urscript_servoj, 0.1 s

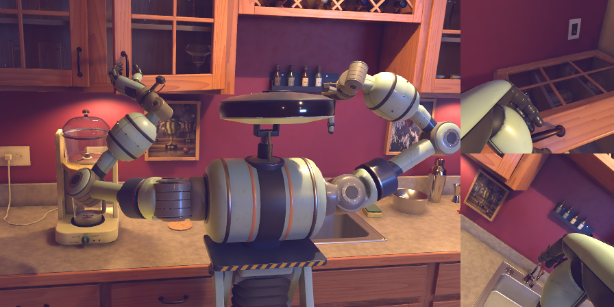R joints 155 69 -79 132 -73 103 -115, 303 -259 1443, 30 0 -96, 96 0 30, 96, tips 15 -12 123, 21 106 124, 4 106 125, -13 107 122. L joints 74 45 -31 127 -18 -96 144, 522 343 1574, 88 -3 48, -3 -100 -2, 31, tips 16 -24 124, 21 -70 125, 4 -69 125, -12 -71 121. Torso joints 499. Camera -1094 326 1709, 95 -20 -25, -19 -98 4
servoj([2.7079, 1.1984, -1.3786, 2.3022, -1.2807, 1.7937, -1.9985]) # right
rq_move(0) # right
set_thumb([0.015, -0.012, 0.123]) # right
set_index([0.021, 0.106, 0.124]) # right
set_middle([0.004, 0.106, 0.125]) # right
set_ring([-0.013, 0.107, 0.122]) # right
servoj([1.2907, 0.7839, -0.5379, 2.2252, -0.3072, -1.6717, 2.5156]) # left
rq_move(173) # left
set_thumb([0.016, -0.024, 0.124]) # left
set_index([0.021, -0.070, 0.125]) # left
set_middle([0.004, -0.069, 0.125]) # left
set_ring([-0.012, -0.071, 0.121]) # left
set_torso([0.499])

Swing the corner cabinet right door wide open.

servoj([1.2778, 0.7808, -0.5487, 2.2325, -0.3527, -1.6769, 2.5327]) # left
set_thumb([0.016, -0.023, 0.124]) # left
set_index([0.021, -0.069, 0.125]) # left
set_ring([-0.013, -0.070, 0.121]) # left
